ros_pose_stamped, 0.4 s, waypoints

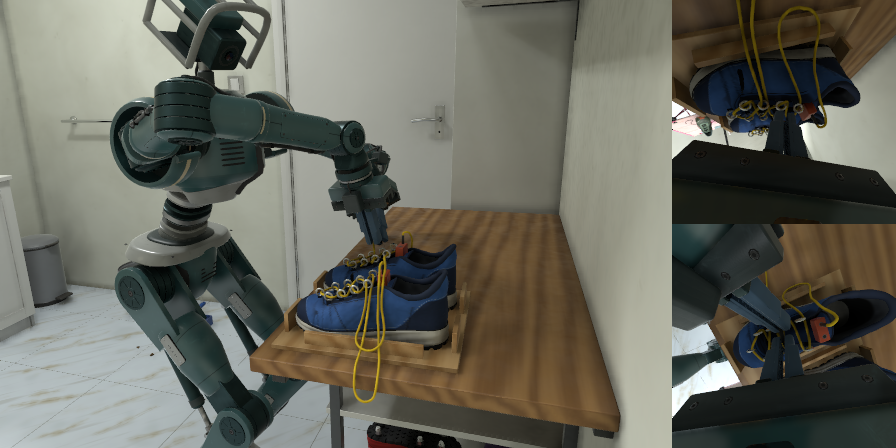R 470 -95 136, 17 24 -96, 98 -9 16, 5. L 473 -63 127, 41 -64 -65, 85 1 53, 4. Base. Camera 802 -1015 435, -39 88 -27, 92 40 -3
right_pose: {position: {x: 0.4703, y: -0.0954, z: 0.1361}, orientation: {x: -0.724, y: -0.673, z: -0.146, w: 0.028}}
right_gripper: {position: 0.0048}
left_pose: {position: {x: 0.4734, y: -0.0628, z: 0.1271}, orientation: {x: 0.704, y: 0.575, z: -0.045, w: 0.414}}
left_gripper: {position: 0.0041}
base: {forward: 0.0000, left: 0.0000, turn_left: 0.000}

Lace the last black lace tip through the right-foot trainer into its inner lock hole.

right_pose: {position: {x: 0.4699, y: -0.0954, z: 0.1361}, orientation: {x: -0.724, y: -0.673, z: -0.146, w: 0.029}}
right_gripper: {position: 0.0001}
left_pose: {position: {x: 0.4736, y: -0.0626, z: 0.1270}, orientation: {x: 0.702, y: 0.574, z: -0.046, w: 0.418}}
left_gripper: {position: 0.0141}
base: {forward: 0.0000, left: -0.0001, turn_left: 0.000}
